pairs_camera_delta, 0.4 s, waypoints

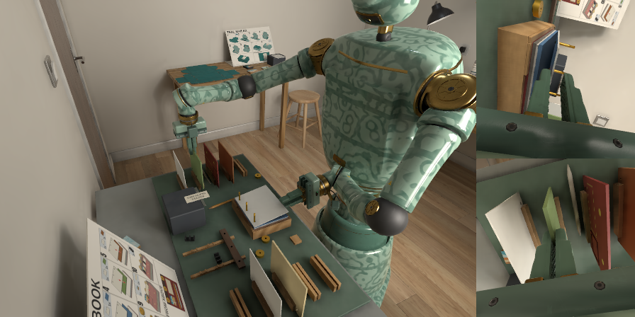R -170 -29 1093, 2 84 54, 91 -23 34, 3. L 145 139 929, -90 37 -24, -17 -79 -59, 14. Base. Camera 699, -2 -84 -54

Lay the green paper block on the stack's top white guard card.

R: position x=+43 y=-16 z=-57 rotation rx=-5.0 ry=-5.8 rz=+9.2 grip=-3 | L: position x=+28 y=+9 z=-50 rotation rx=+0.9 ry=+1.4 rz=-2.1 grip=+26 | base forward=+0 left=+0 turn_left=+0.0
